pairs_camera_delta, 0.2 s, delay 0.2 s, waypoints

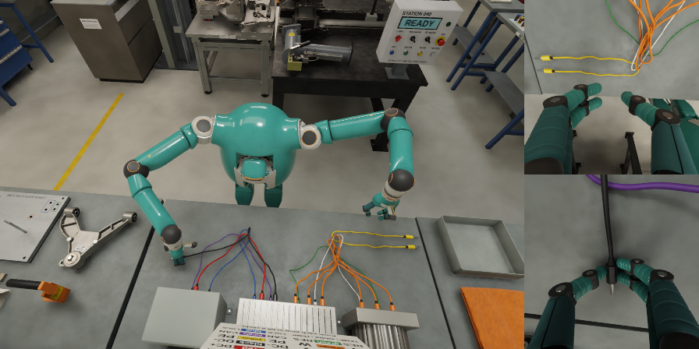R -366 370 1140, -10 61 79, 21 79 -58, 13, tips 0 -15 145, 12 15 146, -12 15 146. L 445 159 1000, 0 59 80, -100 -7 5, 26, tips 0 22 145, 12 -22 147, -12 -21 146. Base. Camera 1972, 0 -60 -80

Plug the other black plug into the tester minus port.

R: position x=-1 y=-13 z=-15 rotation rx=+0.3 ry=-0.5 rz=-0.3 grip=-13 thumb thumb_x=+0 thumb_y=+22 thumb_z=-11 index index_x=+0 index_y=-17 index_z=-7 middle middle_x=+0 middle_y=-18 middle_z=-7 | L: position x=-1 y=+0 z=+0 rotation rx=-0.1 ry=+0.0 rz=+0.0 grip=+1 thumb thumb_x=+0 thumb_y=+0 thumb_z=+0 index index_x=+0 index_y=-1 index_z=+0 middle middle_x=+0 middle_y=+0 middle_z=+0 | base forward=+0 left=+0 turn_left=+0.0
